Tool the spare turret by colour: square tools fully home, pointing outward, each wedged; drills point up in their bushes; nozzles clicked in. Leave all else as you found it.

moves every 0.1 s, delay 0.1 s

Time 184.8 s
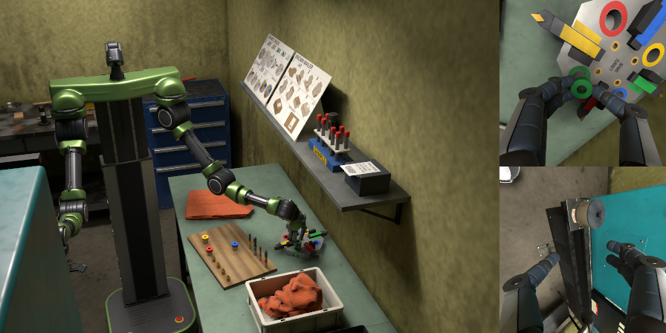C529 R343791550517574435520433429070t500456646i512543647m488543647e322766655 L553835697508599510564487575021t500520644i512481646m488482646e466772727

hold
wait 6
L498497501
hold
hold
hold
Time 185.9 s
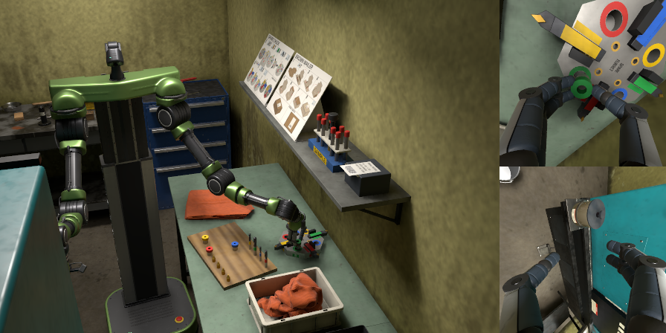C529 R343791550517574435520433429070t500456646i512543647m488543647e322766655 L553834697508599510564487575021t500520644i512481646m488482646e466772727

hold
L497499500501500500500
L496500499
L496500499
L497501500
L498502501
L498503501
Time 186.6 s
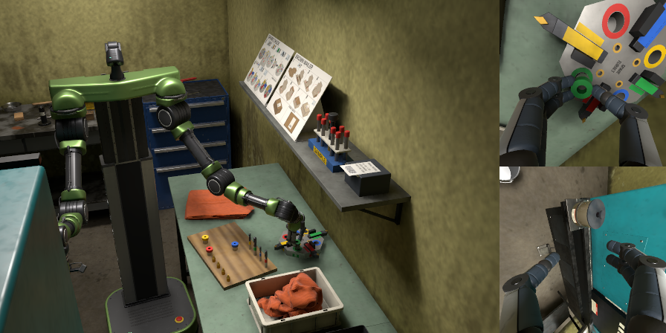C529 R343791550517574435520433429070t500456646i512543647m488543647e322766655 L552835696508599511564486575021t500520644i512481646m488482646e465772726

L498502500
L498501499
L497500498
L497500498
L497500499499500501500
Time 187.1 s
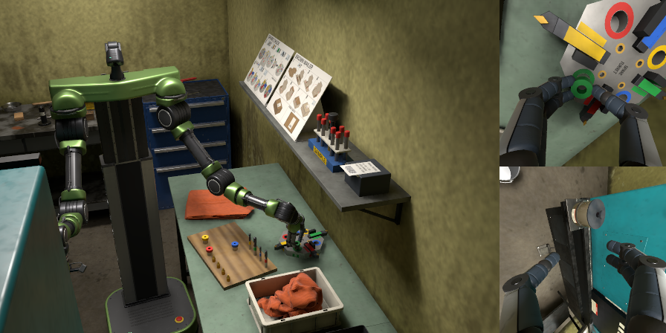C529 R343791550517574435520433429070t500456646i512543647m488543647e322766655 L552837696508599511564486575021t500520644i512481646m488482646e465772726

L498500500497500503500
L499501502494500505500
L500502503492500506500
L501504504491500507500
L502504505491500507500
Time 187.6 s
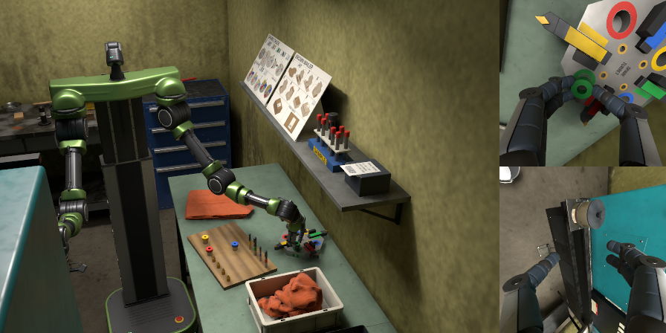C529 R343791550517574435520432429070t500456646i512543647m488543647e322766655 L552837696505600507565491576021t500520644i512481646m488482646e467772727

L501505504
L500505503497500503500
L500505502
L499504501
L499505501
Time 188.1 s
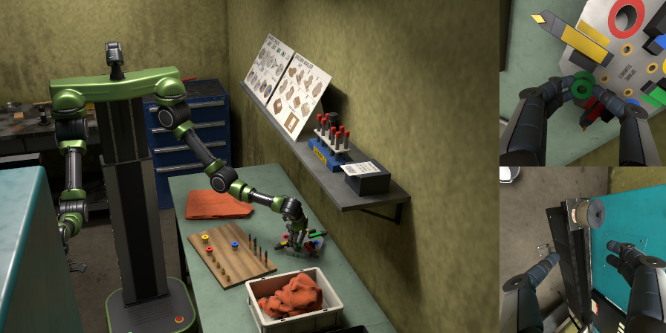C529 R343791550517574435520433429070t500456646i512543647m488543647e322766655 L553840697497600498565503576021t500520644i512481646m488482646e469770729

L499504501
L499503501
hold
hold
hold
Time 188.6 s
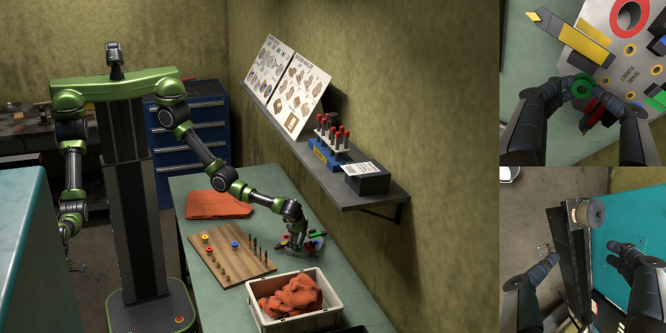C529 R343791550517574435520432429070t500456646i512543647m488543647e322766655 L553842697497600498565503576021t500520644i512481646m488482646e470770729

Lt500491497i500509497m500508497
Lt500501500i500501500m500501500
Lt500502500i500499500m500499500
Lt500503500i500498500m500498500
Lt500503500i500497500m500497500
Lt500503500i500497499m500497499
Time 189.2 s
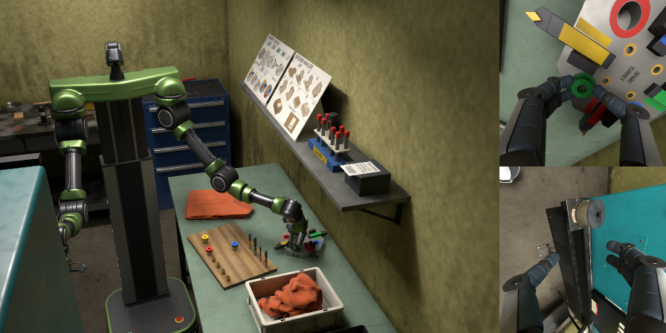C529 R343791550517574435520433429070t500456646i512543647m488543647e322766655 L553842697497600498565503576026t500523644i512478647m488480647e470770729

Lt500504501i500497500m500497500
Li500498500m500498500
hold
Lt500505500i500497500m500496500
L499496501t500507501
L498491501t500508501
L493478502500501500500t500504501
L485466503500502500500t500499500m500499500
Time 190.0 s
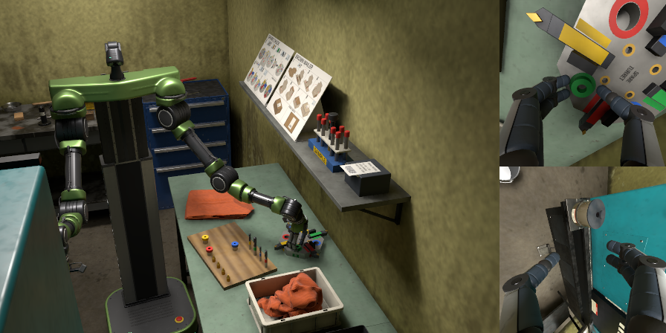C529 R343791550517574435520433429070t500456646i512543647m488543647e322766655 L553841697497600498565503576040t500531645i512473647m488473646e470770729

L469456505500505499500t500497500
L452452508500507499500t500497500
L436459511500510500500
L426470512500511500500
L421483513500512500500
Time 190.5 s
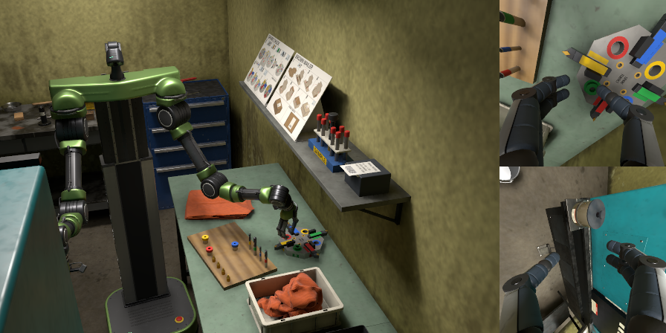C529 R343791550517574435520433429070t500456646i512543647m488543647e322766655 L542825699499600498570502572039t500529645i512473647m488473646e455782735

L420492513501512500500
L420498513501512500500
L420500513501512501500
L421500513500512501500
L421500513500512500500
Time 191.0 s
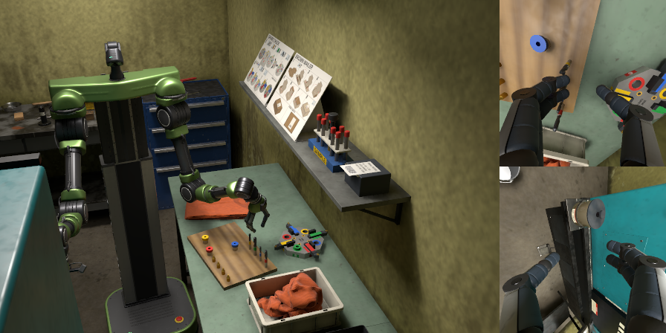C529 R343791550517574435520433429070t500456646i512543647m488543647e322766655 L504819705500600499582501557039t500529645i512473647m488473646e429795749

L421501513501512500500
L420502514501512500500
L421510514501513501500
L424519513500512501500
L432529512500511501500
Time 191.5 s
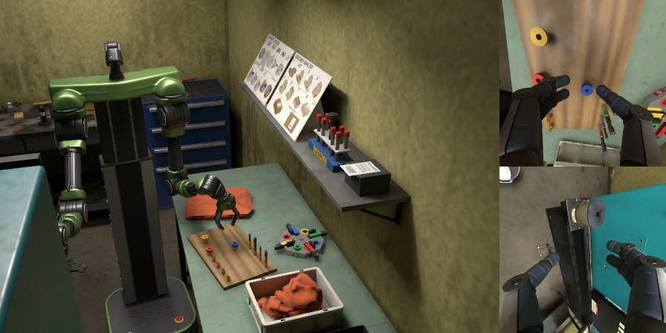C529 R343791550517574435520433429070t500456646i512543647m488543647e322766655 L469820711500600500592500540039t500529645i512473647m488473646e408796771

L444534510500509500500
L462529507
L478520504500503501500
L490510502
hold
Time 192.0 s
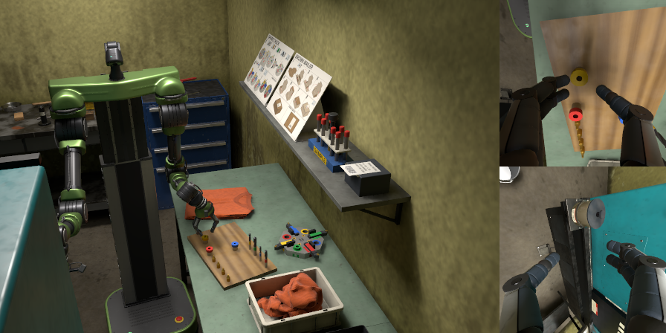C529 R343791550517574435520432429070t500456646i512543647m488543647e322765655 L446832714501600500596499529039t500529645i512473647m488473646e405792791

hold
hold
L500500501
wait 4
L501501500
hold
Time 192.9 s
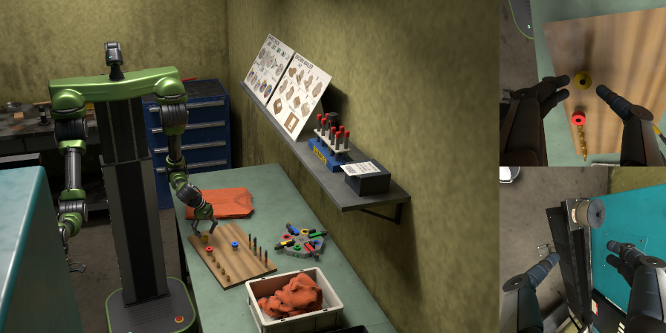C529 R343791550517574435520433429070t500456646i512543647m488543647e322765655 L445833714500600500596500528039t500529645i512473647m488473646e405792791

hold
hold
L500502502
L501506503500501500500
L501510503
L500513502
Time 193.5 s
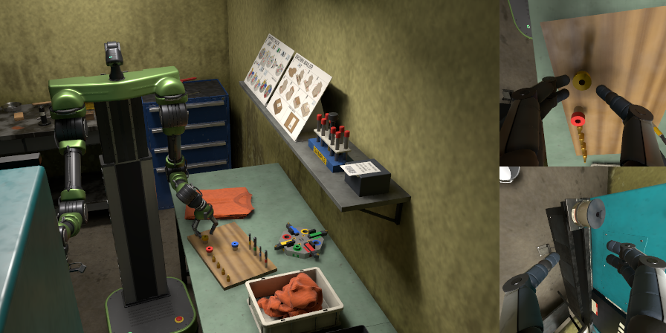C529 R343791550517574435520433429070t500456646i512543647m488543647e322765655 L446834714500600500596500528039t500529645i512473647m488473646e404792791

L500512501
L500509501
hold
hold
hold
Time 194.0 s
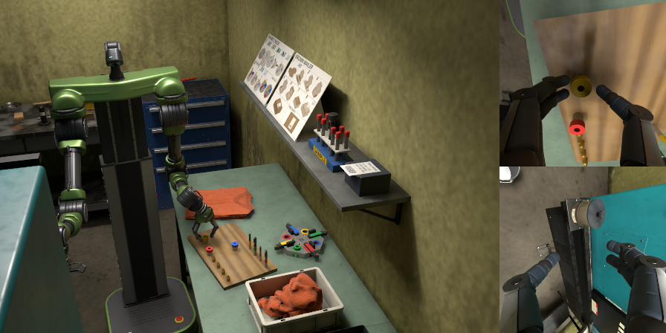C529 R343791550517574435520433429070t500456646i512543647m488543647e322765655 L446839715500600500596500528039t500529645i512473647m488473646e404792792

Lt500496500i500504500m500504500
Lt500495500i500505500m500505500
Lt500495500i500505500
Lt500495500i500505500m500505500
Lt500495500i500505500m500505500
Lt500495500i500501500m500505500
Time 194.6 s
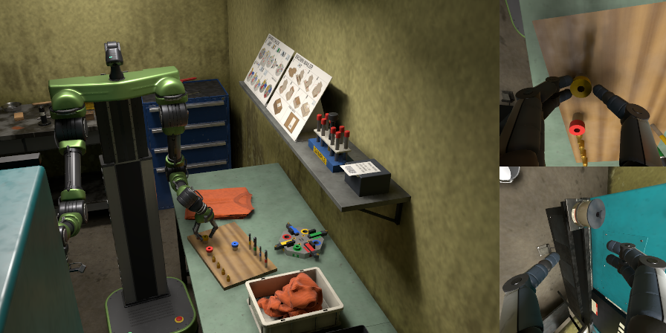C529 R343791550517574435520433429070t500456646i512543647m488543647e322765655 L446839715500600500596500528029t500524645i512477647m488477646e404792792

L500500501t500501500i500499500m500505500
L500500501498500499500t500493497i500506498m500505498
L502496502493498495500t500485494i500513496m500510496
L506491503487493491500t500486495i500511497m500508497
L518480502483482490500i500511497m500510497
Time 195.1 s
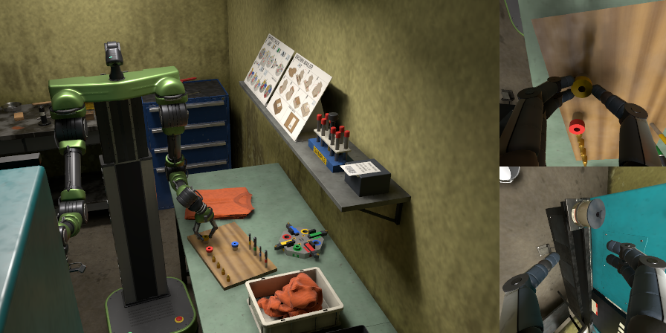C529 R343791550517574435520433429070t500456646i512543647m488543647e322765655 L446839715502600497596499528023t500521645i512480646m488481646e404791794

L533472500480470491500t500486495i500512496m500511496
L549471497478457494500i500513496m500512496
L559477498476448498500t500483494i500514495m500513495
L563487502475444501500t500482492i500516494m500515494
L561494508474443503500t500481492i500517494m500516494
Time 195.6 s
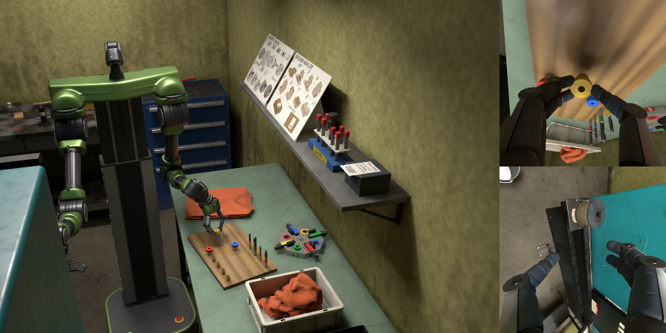C529 R343791550517574435520432429070t500456646i512543647m488543647e322765655 L462829713521594473571504570022t500520645i512480647m488481646e398791791

L555498515473443505500
L549499520472444507500
L546499522471446508500
L546500520471447510500
L549500516471448511500
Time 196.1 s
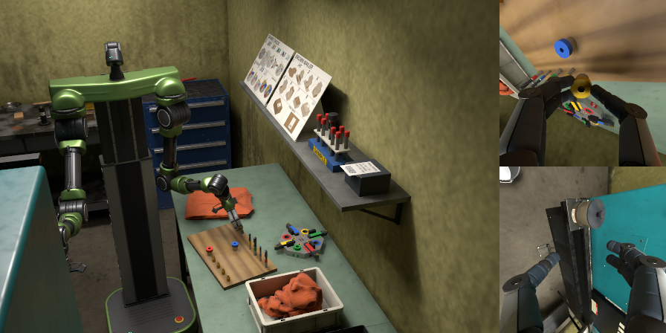C529 R343791550517574435520432429070t500456646i512543647m488543647e322766655 L487827719542583463492544589021t500519644i512480646m488481646e398795774

L553500512470449512500
L556499510470450513500
L557499510470450514500
L557499510471451517500
L557499509471451519500
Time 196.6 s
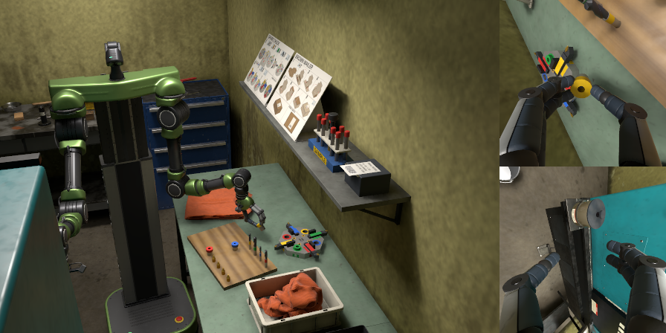C529 R343791550517574435520433429070t500456646i512543647m488543647e322765655 L511827724556575466430565529021t500519644i512480646m488481646e413797763

L557498509471452521500
L557498509472451522500
L558497509474450526500
L558497508477449531500
L558497508480448534500
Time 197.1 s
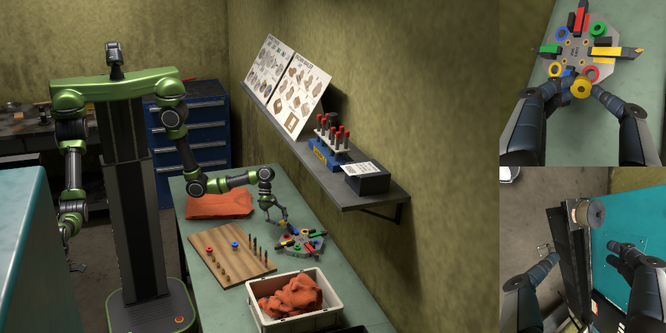C529 R343791550517574435520433429070t500456646i512543647m488543647e322766655 L535828727554580474420539453021t500519644i512480646m488481646e438794760

L556499508483447534500
L550506507488451533500
L542514506493458531500
L529516504498470529500
L517514502502482525500
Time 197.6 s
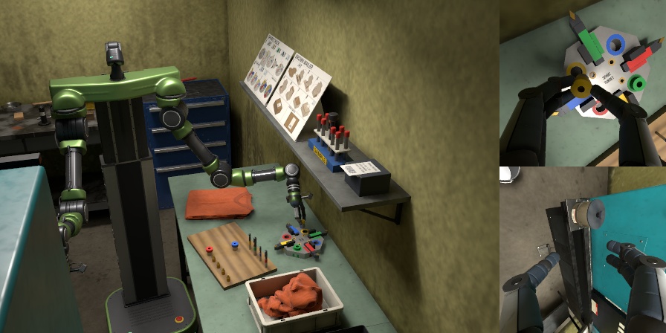C529 R343791550517574435520432429070t500456646i512543647m488543647e322766655 L561830731521596484480488403021t500519644i512480646m488481646e467780761

L507507501503492516500
L501502500
hold
L497499501500500500500
hold
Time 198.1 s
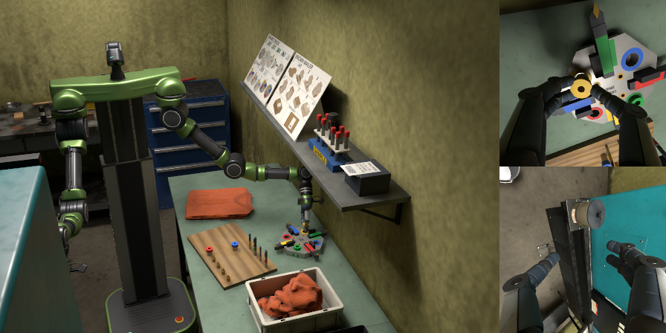C529 R343791550517574435520433429070t500456646i512543647m488543647e322766655 L566834731500599488500488401021t500519644i512480646m488481646e480769760

hold
L499498500
L499498500
hold
hold
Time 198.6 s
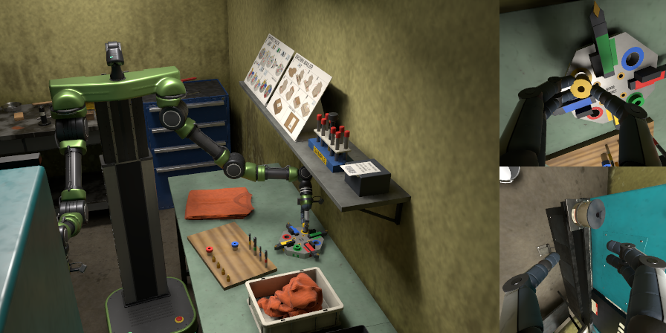C529 R343791550517574435520433429070t500456646i512543647m488543647e322766655 L566835731500599487500487401021t500519644i512480646m488481646e480769760

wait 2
L498498501
L497497501
hold
Lt500482493i500517493
hold
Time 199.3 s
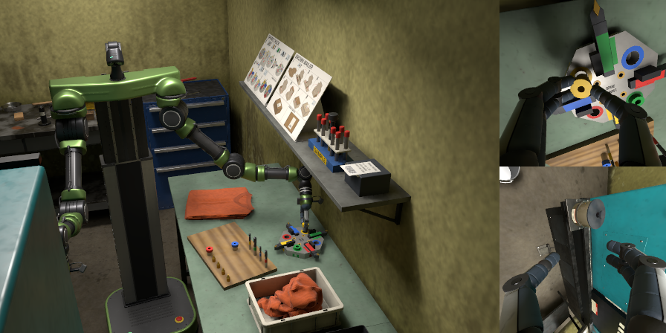C529 R343791550517574435520433429070t500456646i512543647m488543647e322766655 L565834732500599487500487401021t500519644i512480646m488481646e480769760

hold
L498499501500500499500
L498500501499500497500
L497502501499500496500
L498504501
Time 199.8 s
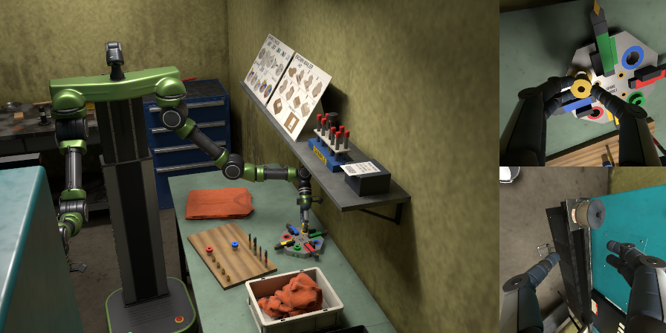C529 R343791550517574435520433429070t500456646i512543647m488543647e322766655 L565835732501599487499487401021t500519644i512480646m488481646e479770760

L498504501
L499503502
L499500503
L499499504
L498499504501500500500
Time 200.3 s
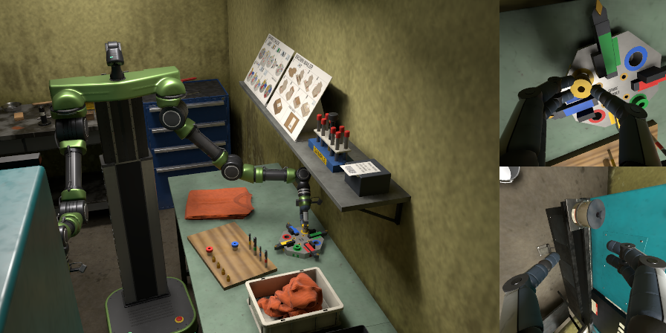C529 R343791550517574435520433429070t500456646i512543647m488543647e322766655 L565837732503599487499487401021t500519644i512480646m488481646e478771761

L498500503503500500500
L498501501506500500500
L499501498509500500500
L499502497511500500500
L499503496512499500500
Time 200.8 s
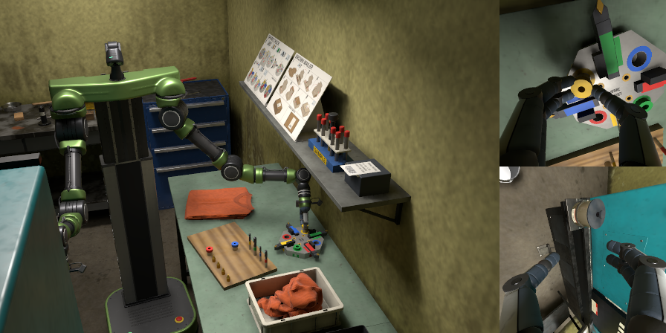C529 R343791550517574435520433429070t500456646i512543647m488543647e322766655 L565837732503600494499494400021t500520644i512481646m488481646e478771759

L498504496510500500500
L498505497
L499505499
L499505500
L498505500
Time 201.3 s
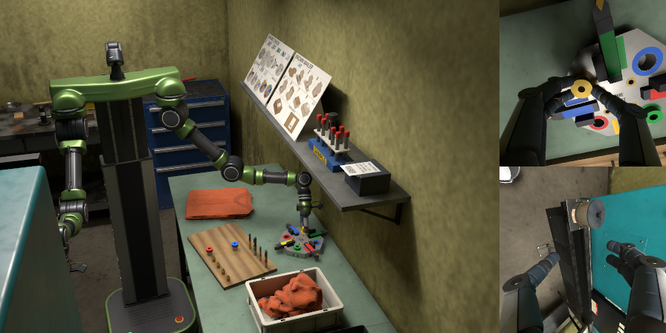C529 R343791550517574435520433429070t500456646i512543647m488543647e322766655 L565840731503600504499504400021t500520644i512481646m488481646e478770756

L498505500
L498504500
hold
hold
hold
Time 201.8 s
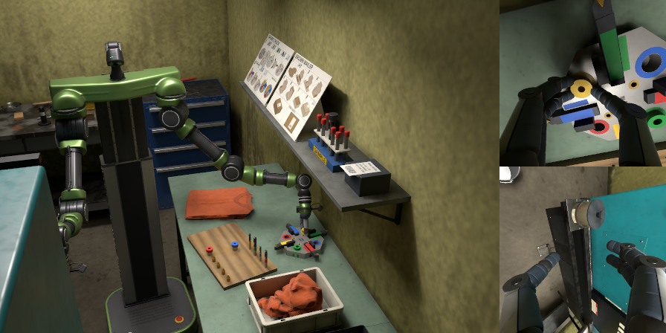C529 R343791550517574435520433429070t500456646i512543647m488543647e322766655 L565842730503600504499504400021t500519644i512480646m488481646e479770756

Lt500491497i500509497m500508497
Lt500499500i500501500m500501500
Lt500502500i500499500m500499500
Lt500503500i500498500m500497500
Lt500504500i500497500m500497500
L499499501i500497500m500497500
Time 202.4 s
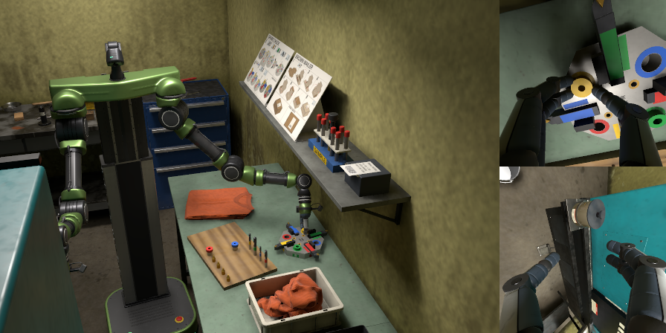C529 R343791550517574435520433429070t500456646i512543647m488543647e322766655 L565842730503600504499504400026t500522645i512478647m488479646e478770756

Lt500503500
hold
Lt500502500
Lt500502500
hold
L499497500t500504501i500498500m500497500
L498494500t500505501
L496485499t500503501i500498500m500497500
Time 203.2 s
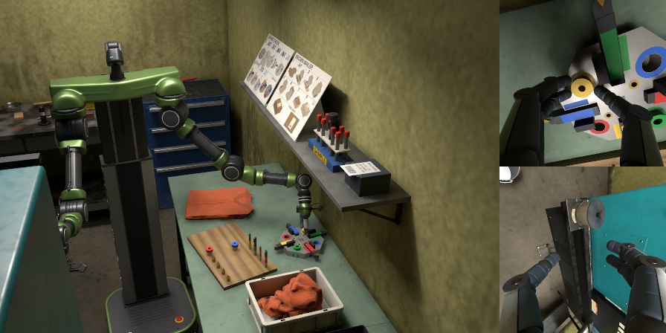C529 R343791550517574435520433429070t500456646i512543647m488543647e322766655 L565842730503600504499504400032t500525644i512475647m488476647e479770756

L491473498500501500500
L480461494500503500500
L464454489500506500500t500499500
L448456484500509501500
L436464480500512501500
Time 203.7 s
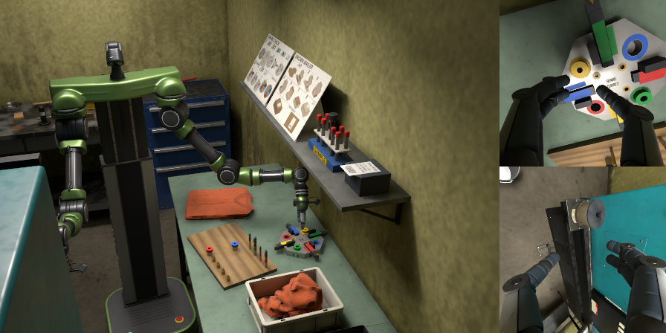C529 R343791550517574435520433429070t500456646i512543647m488543647e322766655 L561832729504600504497504400039t500529645i512473647m488473647e472776755

L429476477500514502500
L425487476499514502500
L424495475499514502500
L424499475499514502500
L425500475500514502500
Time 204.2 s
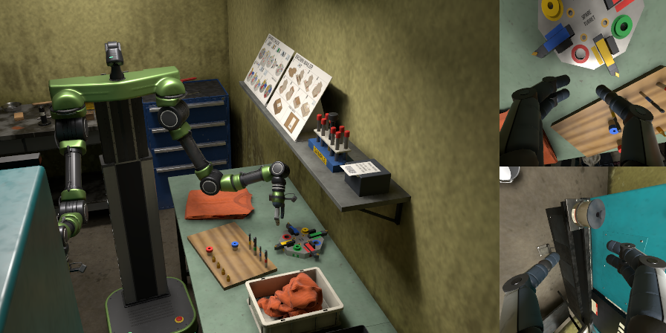C529 R343791550517574435520433429070t500456646i512543647m488543647e322766655 L529819718504600503476503403038t500529645i512473647m488473647e451788754

L425500475499514502500
L425500475499515501500
L424500475498515501500
L425500475499514502500
L425501475500514503500
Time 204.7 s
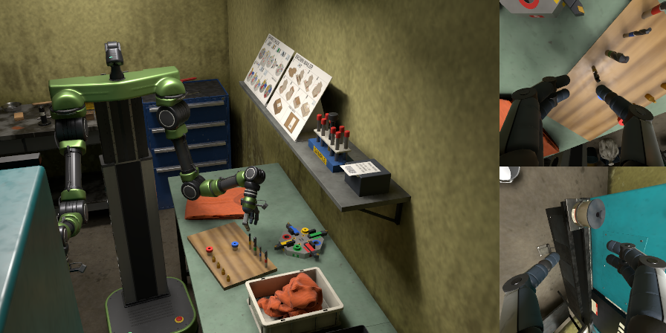C529 R343791550517574435520433429070t500456646i512543647m488543647e322766655 L496819707503600501455502411038t500529645i512473647m488473647e429795755

L426506476500514503500
L426515476500514502500
L432524478499513502500
L441532481499511502500
L456532486499509502500
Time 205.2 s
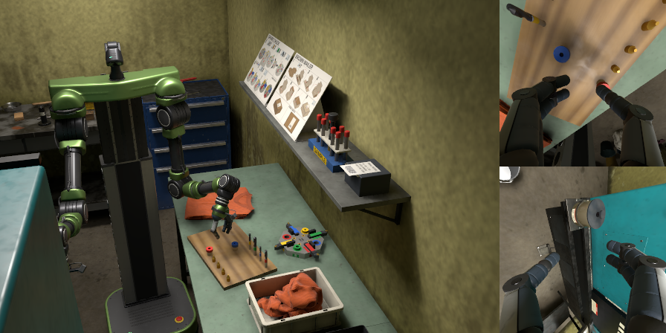C529 R343791550517574435520433429070t500456646i512543647m488543647e322766655 L463823696501600501437502422038t500529645i512473647m488473647e413797763

L472525491499506501500
L486514496
L495506499
hold
hold
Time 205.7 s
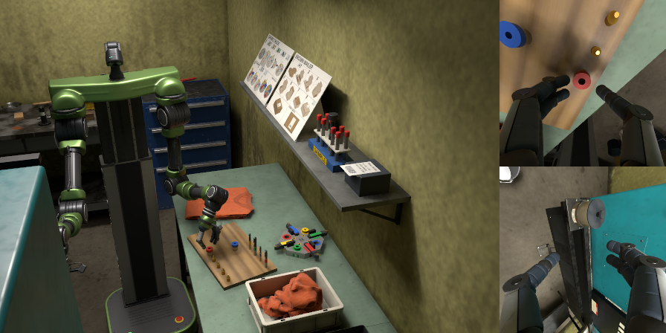C529 R343791550517574435520433429070t500456646i512543647m488543647e322765655 L451833692500600500431500428038t500529645i512473647m488473647e408797768

hold
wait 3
L501501501
hold
hold
hold
